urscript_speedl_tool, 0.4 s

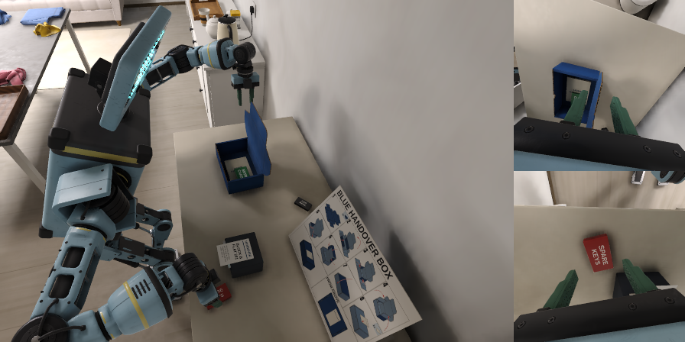R -112 920 313, 18 98 11, -48 -1 88, 77. L -29 751 1067, 2 98 -18, 95 3 30, 40. Base. Camera 997, 2 75 66, 100 -3 0

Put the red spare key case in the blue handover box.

speedl(in_tool([0.011, 0.003, 0.052, 0.01, 0.01, -0.03]), a=5) # right
rq_move(77) # right
speedl(in_tool([0.000, 0.000, 0.000, 0.00, 0.00, 0.00]), a=5) # left
rq_move(162) # left
set_base([0.000, 0.000, 0.000])
